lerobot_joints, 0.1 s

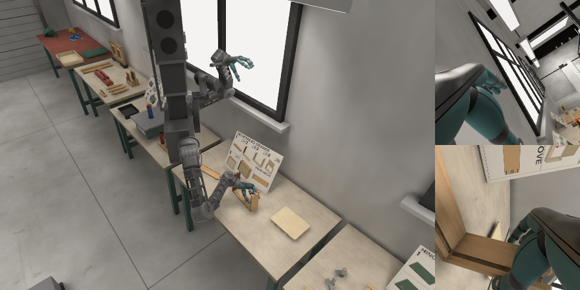R joints 4 58 -52 130 -30 -84 26, 416 -329 922, 32 -80 -52, 93 37 0, 39, tips 14 11 125, 15 85 125, 6 45 63, -10 43 56. L joints 100 13 -25 104 63 -77 34, 385 -40 1660, 44 -69 -58, -36 45 -82, 96, tips 15 12 123, 21 -106 124, 4 -106 125, -13 -107 122. Torso joints 424. Base. Camera 46 -1417 2326, 10 76 -64, 99 -15 -2
{"right_j1.pos": 4.4, "right_j2.pos": 58.1, "right_j3.pos": -51.6, "right_j4.pos": 129.9, "right_j5.pos": -29.7, "right_j6.pos": -84.4, "right_j7.pos": 25.7, "right_grip.pos": 40, "right_thumb_x.pos": 14.3, "right_thumb_y.pos": 11.1, "right_thumb_z.pos": 124.5, "right_index_x.pos": 14.5, "right_index_y.pos": 85.2, "right_index_z.pos": 125.5, "right_middle_x.pos": 6.1, "right_middle_y.pos": 44.5, "right_middle_z.pos": 63.0, "right_ring_x.pos": -10.3, "right_ring_y.pos": 43.1, "right_ring_z.pos": 55.5, "left_j1.pos": 100.0, "left_j2.pos": 12.8, "left_j3.pos": -25.2, "left_j4.pos": 104.1, "left_j5.pos": 63.0, "left_j6.pos": -76.5, "left_j7.pos": 34.0, "left_grip.pos": 100, "left_thumb_x.pos": 15.0, "left_thumb_y.pos": 12.0, "left_thumb_z.pos": 123.1, "left_index_x.pos": 21.1, "left_index_y.pos": -105.7, "left_index_z.pos": 124.2, "left_middle_x.pos": 4.0, "left_middle_y.pos": -106.2, "left_middle_z.pos": 125.3, "left_ring_x.pos": -12.5, "left_ring_y.pos": -106.9, "left_ring_z.pos": 121.5, "t1.pos": 424.0, "forward.pos": 0.0, "left.pos": 0.0, "turn_left.pos": 0.0}

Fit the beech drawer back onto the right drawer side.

{"right_j1.pos": 4.4, "right_j2.pos": 58.1, "right_j3.pos": -51.6, "right_j4.pos": 129.9, "right_j5.pos": -29.8, "right_j6.pos": -84.4, "right_j7.pos": 25.7, "right_grip.pos": 53, "right_thumb_x.pos": 15.2, "right_thumb_y.pos": 1.3, "right_thumb_z.pos": 124.6, "right_index_x.pos": 15.5, "right_index_y.pos": 91.2, "right_index_z.pos": 125.5, "right_middle_x.pos": 6.1, "right_middle_y.pos": 42.5, "right_middle_z.pos": 70.1, "right_ring_x.pos": -10.3, "right_ring_y.pos": 40.1, "right_ring_z.pos": 61.5, "left_j1.pos": 100.0, "left_j2.pos": 12.8, "left_j3.pos": -25.2, "left_j4.pos": 104.1, "left_j5.pos": 63.0, "left_j6.pos": -76.5, "left_j7.pos": 34.0, "left_grip.pos": 100, "left_thumb_x.pos": 15.0, "left_thumb_y.pos": 11.9, "left_thumb_z.pos": 123.1, "left_index_x.pos": 21.1, "left_index_y.pos": -105.6, "left_index_z.pos": 124.2, "left_middle_x.pos": 4.0, "left_middle_y.pos": -106.2, "left_middle_z.pos": 125.3, "left_ring_x.pos": -12.6, "left_ring_y.pos": -106.9, "left_ring_z.pos": 121.5, "t1.pos": 423.9, "forward.pos": 0.0, "left.pos": 0.0, "turn_left.pos": 0.0}
